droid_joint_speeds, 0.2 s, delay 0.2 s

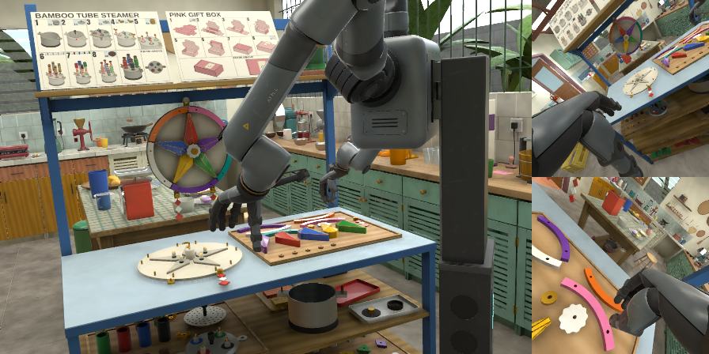R joints 6 86 -58 84 13 -16 100, 450 -601 923, 0 0 -100, 87 -50 0, 19, tips 17 29 124, 25 65 125, 6 64 125, -13 40 66. L joints 48 134 -97 134 -159 -17 -123, 301 367 1083, 18 -10 -98, -86 47 -20, 96, tips 17 13 122, 29 -106 123, 6 -107 125, -18 -107 121. Torso joints 852. Base. Camera -205 1223 1381, 45 -88 -18, -89 -44 -7

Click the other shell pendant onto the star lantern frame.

[-0.90, -0.19, 0.97, -0.34, -0.49, 0.85, -0.46, 0.80, 0.000, 0.000, 0.000, 0.000, 0.000, 0.000, 0.000, 0.000, 0.000, 0.000, 0.000, 0.000, 0.00, 0.00, -0.01, -0.01, 0.00, -0.01, 0.00, 0.00, 0.000, 0.000, 0.000, 0.000, 0.000, 0.000, 0.000, 0.000, 0.000, 0.000, 0.000, 0.000, 0.000, 0.000, 0.000, 0.00]
